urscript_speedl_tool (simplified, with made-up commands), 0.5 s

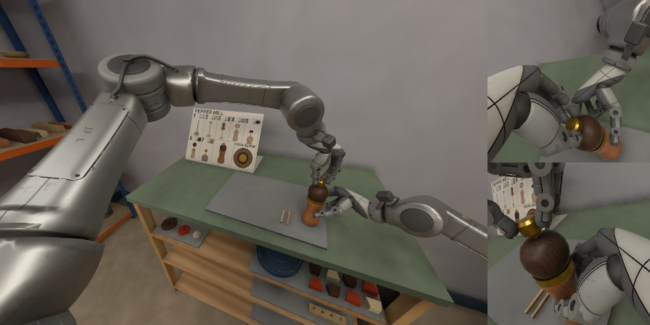R 231 390 385, -81 58 11, 13 -1 99, 37, tips 14 24 134, 26 77 135, 8 77 135, -11 46 60. L 226 278 385, -1 100 1, -92 0 -39, 19, tips 16 -33 134, 26 -67 136, 7 -67 135, -11 -45 61. Base. Head 17 30. Camera 461, 0 50 87, 100 0 0

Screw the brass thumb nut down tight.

right: speedl(in_tool([0.000, -0.001, -0.001, 0.00, 0.00, 0.00]), a=5)
right: rq_move(202)
right: set_thumb([0.000, 0.000, 0.000])
right: set_index([0.000, 0.000, 0.000])
right: set_middle([0.000, 0.000, 0.000])
right: set_ring([0.000, 0.000, 0.000])
left: speedl(in_tool([0.001, 0.001, 0.000, 0.00, -0.01, 0.02]), a=5)
left: rq_move(191)
left: set_thumb([-0.001, 0.008, 0.000])
left: set_index([0.000, -0.006, 0.000])
left: set_middle([0.000, -0.009, 0.000])
left: set_ring([0.000, 0.000, 0.000])
set_base([0.000, 0.000, 0.000])
set_head([0.00, 0.00])
